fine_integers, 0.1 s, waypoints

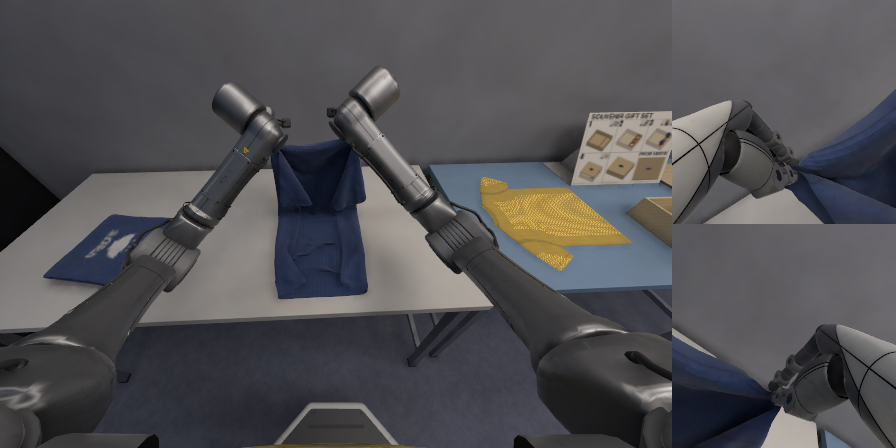R 801 -48 331, 31 2 -95, 95 7 31, 0, tips 18 44 134, 26 56 136, 3 48 134, -12 50 131. L 786 188 312, 32 2 -95, -95 -7 -32, 0, tips 17 -41 134, 26 -55 136, 7 -54 137, -11 -51 131. Base. Head 0 46. Camera 138 1 646, 69 0 -72, 0 -100 0
80086,-4758,33124,19807,21258,3432,0,1757,4434,13354,2645,5587,13627,327,4840,13354,-1150,4971,13077,78567,18839,31221,-21144,19666,-3207,0,1693,-4094,13448,2551,-5475,13591,748,-5357,13676,-1115,-5129,13132,0,0,0,15,8040

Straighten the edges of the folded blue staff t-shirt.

77674,-5332,32857,19590,21067,3683,2,2206,7953,11407,1844,3001,12370,507,4209,12940,-1147,5136,13140,76072,18199,30959,-21006,19547,-3394,0,2193,-7994,11446,1897,-3093,12369,526,-4035,12905,-1114,-5191,13134,-95,-8,-1,144,8055
